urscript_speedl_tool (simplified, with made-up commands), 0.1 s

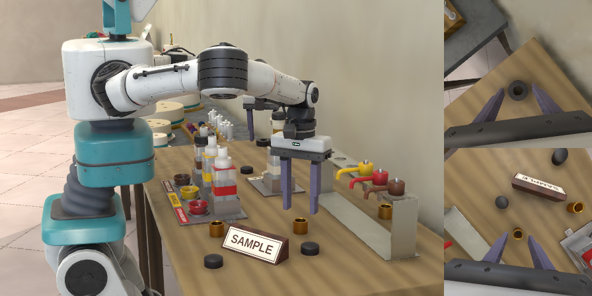R 166 480 1289, 0 100 0, -85 0 53, 56. L 137 517 2103, 5 99 16, 96 0 -29, 76. Base. Camera 1364, -1 25 97, 100 3 0

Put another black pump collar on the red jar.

right: speedl(in_tool([0.000, 0.000, 0.000, 0.00, 0.00, 0.00]), a=5)
right: rq_move(144)
left: speedl(in_tool([-0.004, 0.003, 0.011, 0.00, 0.00, 0.00]), a=5)
left: rq_move(103)
set_base([0.000, 0.000, 0.00])
